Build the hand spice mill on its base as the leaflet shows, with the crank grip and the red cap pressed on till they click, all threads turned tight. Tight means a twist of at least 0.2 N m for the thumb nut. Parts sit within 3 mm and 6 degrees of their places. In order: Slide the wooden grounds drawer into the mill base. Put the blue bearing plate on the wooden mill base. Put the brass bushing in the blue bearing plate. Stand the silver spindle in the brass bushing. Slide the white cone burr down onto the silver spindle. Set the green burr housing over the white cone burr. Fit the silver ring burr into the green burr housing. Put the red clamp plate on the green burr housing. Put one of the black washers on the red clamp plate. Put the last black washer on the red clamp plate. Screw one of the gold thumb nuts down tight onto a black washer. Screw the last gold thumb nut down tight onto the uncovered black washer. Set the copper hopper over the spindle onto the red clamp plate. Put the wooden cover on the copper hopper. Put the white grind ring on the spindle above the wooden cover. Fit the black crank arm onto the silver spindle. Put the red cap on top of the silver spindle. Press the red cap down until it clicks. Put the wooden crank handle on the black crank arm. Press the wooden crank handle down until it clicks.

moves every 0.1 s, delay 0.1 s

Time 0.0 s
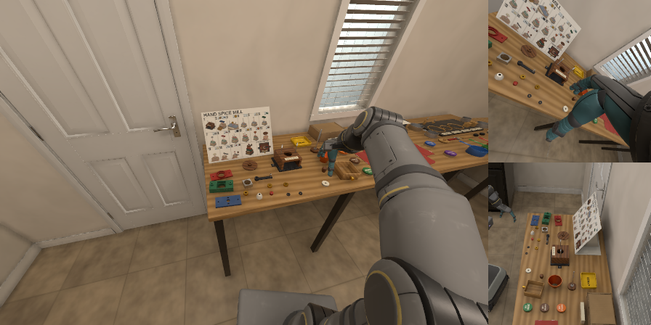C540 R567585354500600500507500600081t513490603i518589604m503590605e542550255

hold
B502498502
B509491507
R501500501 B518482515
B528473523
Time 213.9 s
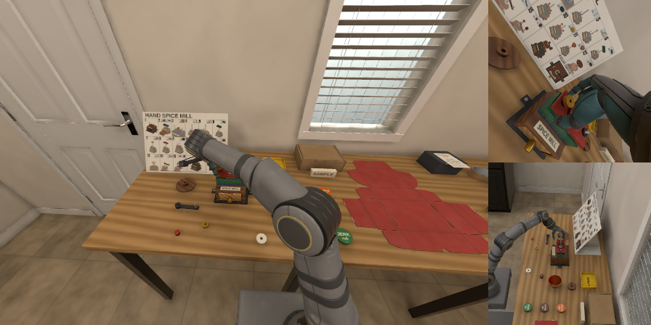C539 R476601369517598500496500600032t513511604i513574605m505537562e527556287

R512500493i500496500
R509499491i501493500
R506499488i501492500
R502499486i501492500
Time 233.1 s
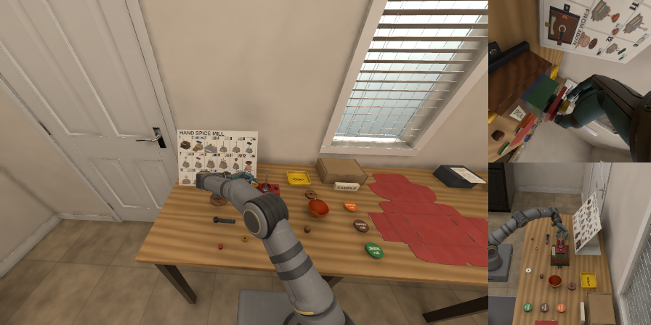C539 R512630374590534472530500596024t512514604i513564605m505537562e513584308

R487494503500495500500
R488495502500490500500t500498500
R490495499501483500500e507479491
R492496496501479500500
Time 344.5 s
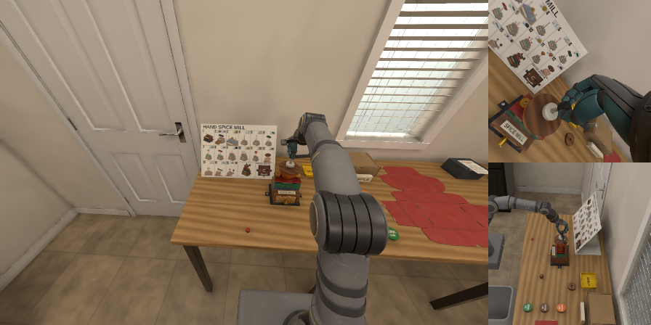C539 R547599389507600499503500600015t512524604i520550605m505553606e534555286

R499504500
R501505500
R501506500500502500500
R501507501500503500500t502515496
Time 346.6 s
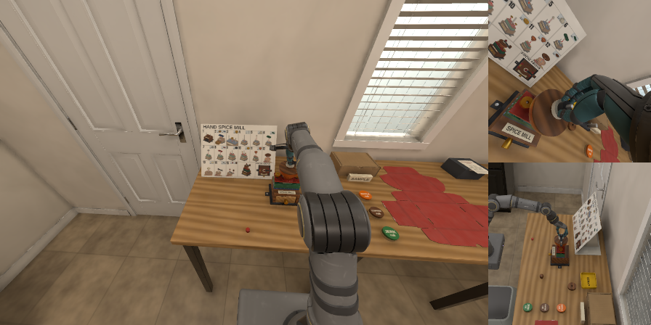C539 R546607390511599497524500597015t512524604i520550605m505553605e530556287

Rt500499500i499501500m501501500
Rt500498500i500502500m500502500
Rt500498500i500503500m500502500
Rt500495500i500506500m500505500
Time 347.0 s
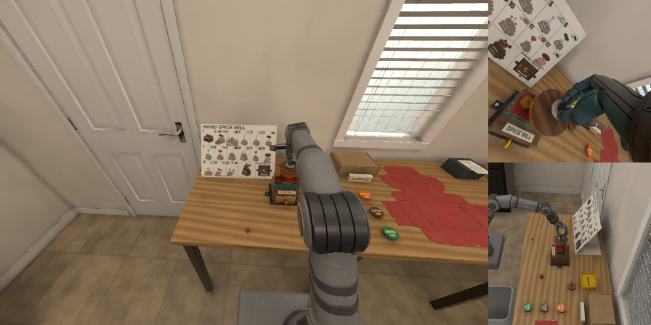C539 R546607390511599497524500597019t512522605i520552605m505555606e530556287

Rt500493500i500510500m500508500
hold
Ri500506501
hold
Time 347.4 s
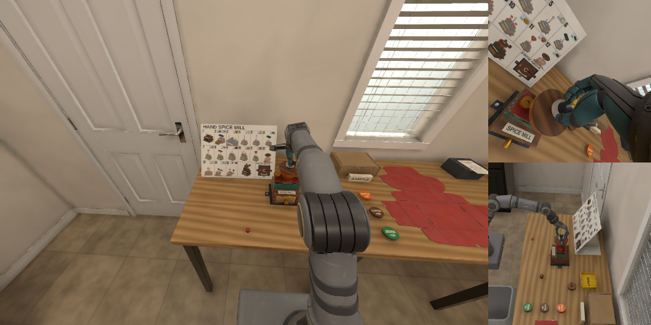C539 R546607390511599497524500597034t512516605i520561605m505563606e530556287

Ri500501500
R500499500
R500494500
R501487500500501500500
R506481499500503500500
R513478498501505501500
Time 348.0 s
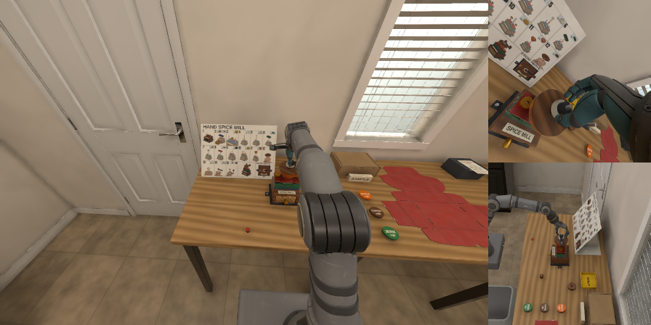C539 R546606389511599497524500597036t512515605i520563605m505564606e530556287

R517481497500507501500
R518485497500507501500
R514491498
R508495499500503500500
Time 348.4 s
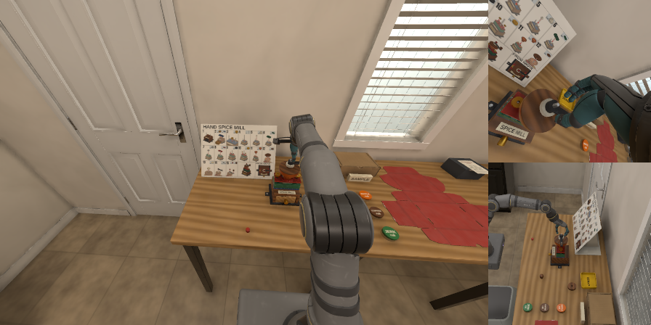C539 R550600389510599497529500596036t512515605i520563605m505564606e531555287

R504498500
hold
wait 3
R494505501500497501500
R488509502499494501500
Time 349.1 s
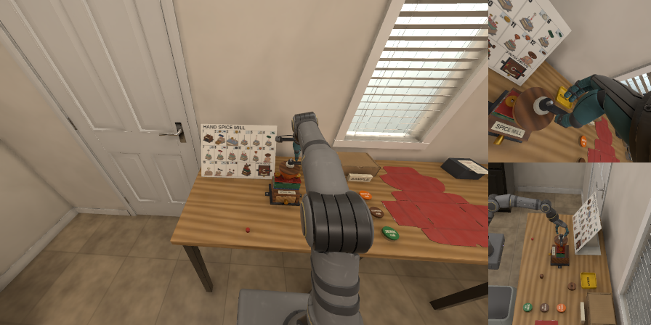C539 R552599389510599497532500595036t512515605i520563605m505564606e531556287

R484515503499492501500
R485517503499492501500
R489518502
R494517501
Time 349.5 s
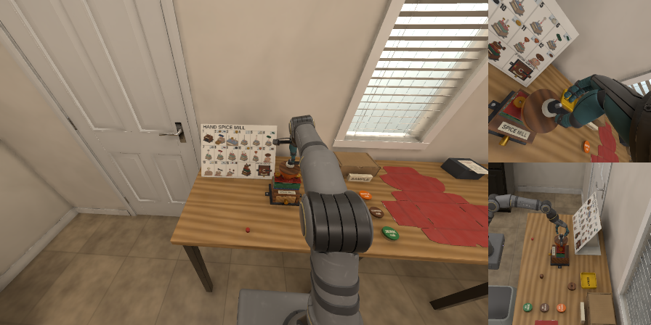C539 R548602389510599496526501597036t512515605i520563605m505564606e531556287

R498512500
R500507500
hold
hold
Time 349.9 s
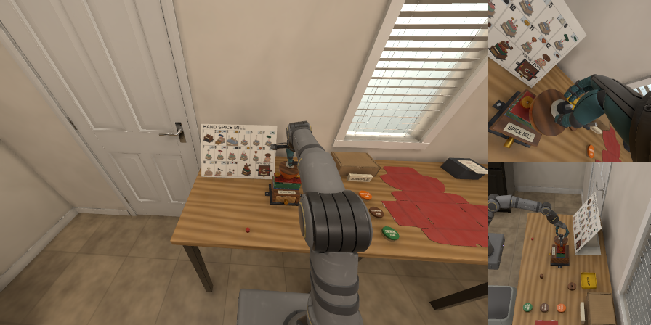C539 R546607389509600497523501597036t512515605i520563605m505564606e530556287

hold
Rt501504500i500498500m500496500
Rt501506500i500495500m500494500
Rm500494500
Rt500505500i500495500m500494500
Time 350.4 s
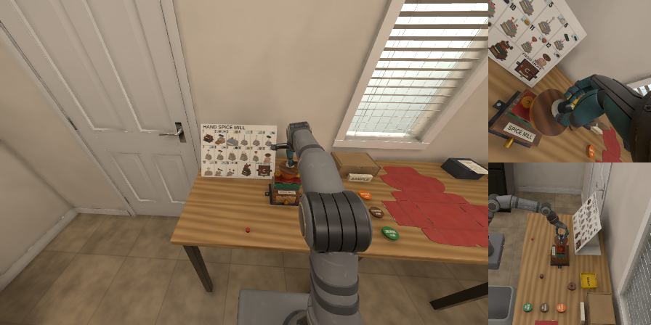C539 R546607389509600497523501597031t513517605i520561605m505561606e530556287

Rt500504500i500495500m500494500
Rt500504500i500495500m500494499
Rt500505500i500495500m500499499
Rt499500500i500495500
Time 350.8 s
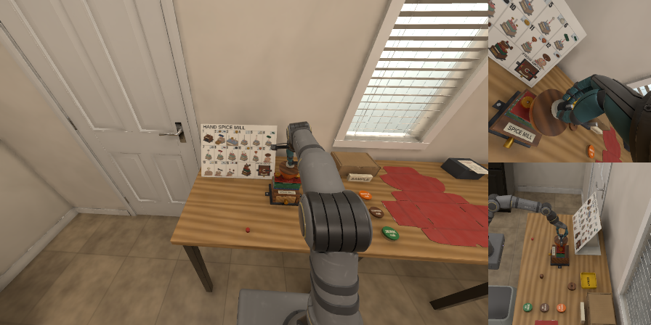C539 R546607389509600497523501597020t513522605i520555605m505554606e530556287

Rt500499500i500495500
Ri500495500
Rt500507498i500498499m500497499
Rt501511498i499498499m500496499
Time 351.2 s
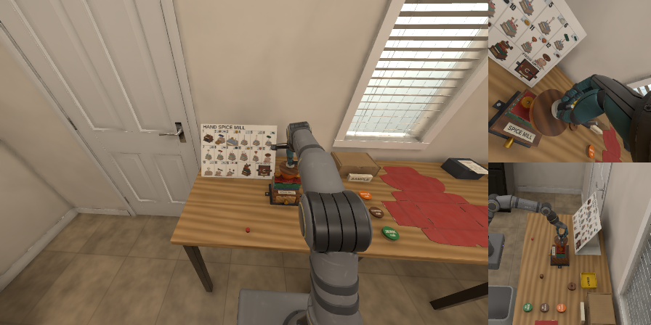C539 R546607389509600497523501597018t513522605i520550606m505555605e530556287

Rt501509498
Rt501508498i499497498m500496498
Rt500509498i499495498m499494498
hold
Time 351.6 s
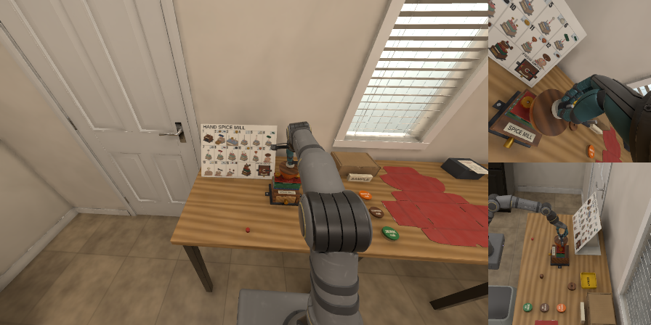C539 R546607389509600497523501597015t513525604i520550605m506555605e530556287

Ri500496499
Rm500495498
hold
hold
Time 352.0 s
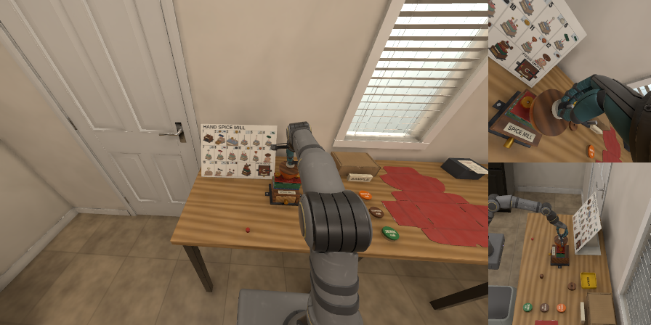C539 R546607389509600497523501597014t513525605i520550605m505554605e530556287

R501500501500504500500
R501500501500508500500
R501500501500513500500e489505505
R501500501500516500500
R500500501500517500500
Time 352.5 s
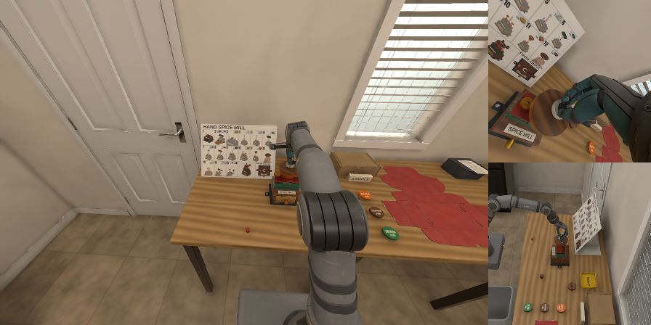C539 R547607390509600496529501596014t513525605i520549605m505555605e529556288

R500499501500517500500
R501499500500514500500
R501500500500510500500
hold
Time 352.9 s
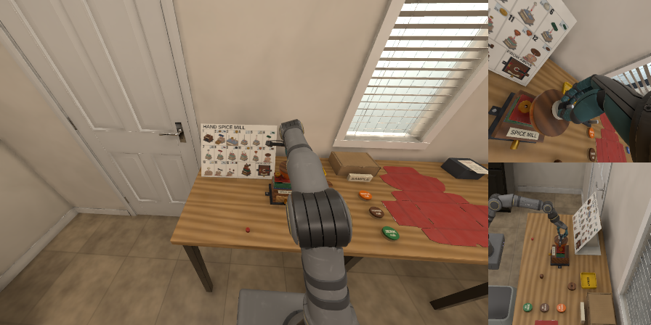C539 R546607390508600494545501589014t512525605i520549605m505555605e526558290

hold
hold
hold
R501500500500497500500
R501499500500493500500
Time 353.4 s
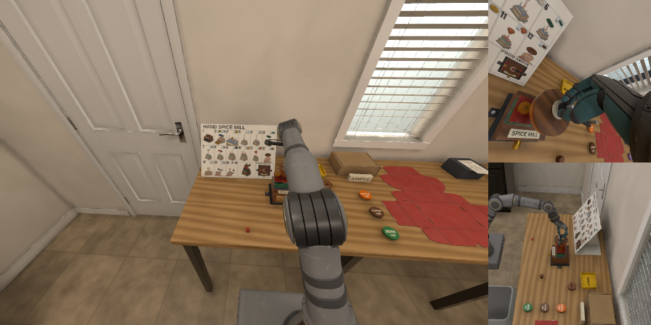C539 R546607390508600494549501587014t512525605i520549605m505555605e525558290

R501499500500489500500
R501499499500487500500
R500499500500487500500
R500500499500488500500
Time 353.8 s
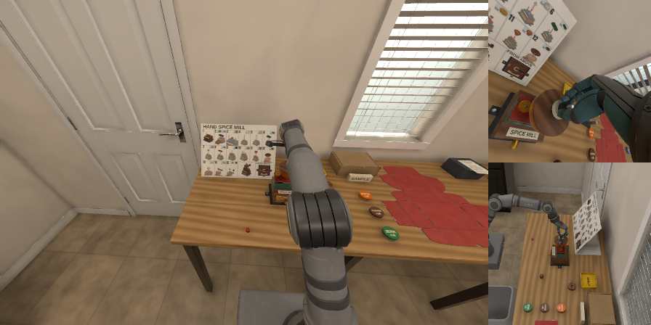C539 R546607390509600495542501591014t512525605i520549605m505555605e526558289

R500500500
hold
hold
hold
